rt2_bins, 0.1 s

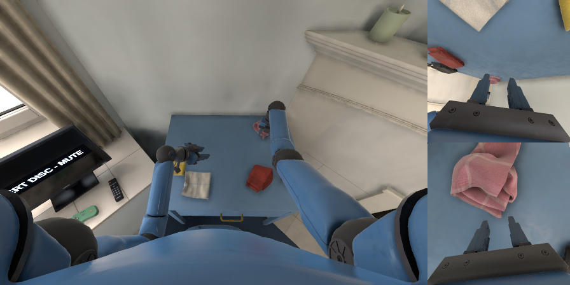R 670 -306 222, 4 -1 -100, -44 -90 -1, 42. L 497 49 303, 43 -61 -67, 82 57 0, 40. Base. Head 0 56. Camera 101 0 987, 56 0 -83, 0 -100 0

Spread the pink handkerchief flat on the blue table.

0 128 128 128 128 128 128 149 128 128 128 128 128 128 146 128 128 128 128 128
